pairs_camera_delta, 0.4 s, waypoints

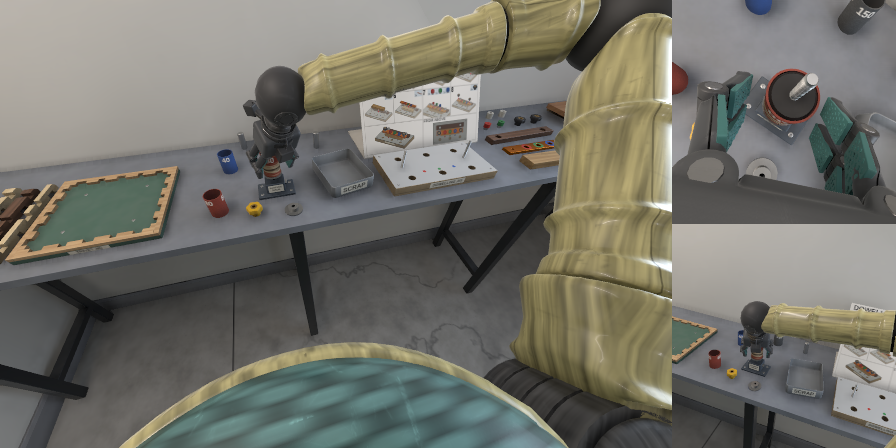R -159 -155 619, -31 22 92, 82 -42 38, 70. Camera 454, 0 -68 -74

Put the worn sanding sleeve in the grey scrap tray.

position x=-11 y=-12 z=+12 rotation rx=+0.2 ry=-0.2 rz=+0.1
